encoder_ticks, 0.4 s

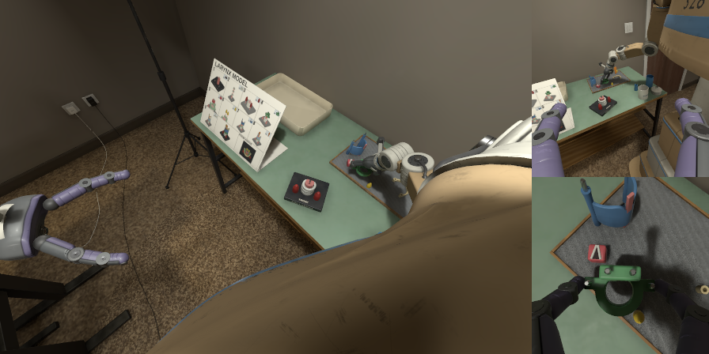R joints -9 21 39 74 -27 -47 124, 281 -629 70, 35 -31 -88, -66 -75 0, 81, tips 0 -50 146, 0 47 147. L joints 45 42 -35 104 -72 34 130, 315 90 441, -24 -93 -28, -96 26 -4, 126, tips 0 75 146, 0 -74 147. Torso joints 711. Base. Camera 72 -38 767, 46 -28 -84, -53 -85 0
1940,2285,2494,2890,1739,1516,3456,81,0,-50,146,0,47,147,2557,2523,1651,3234,1224,2431,3523,126,0,75,146,0,-74,147,711,0,0,2048

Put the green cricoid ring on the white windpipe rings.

1892,2194,2329,3137,1946,1344,3495,66,0,-34,145,0,26,145,2557,2523,1652,3235,1225,2430,3525,126,0,75,146,0,-74,147,711,0,0,2048
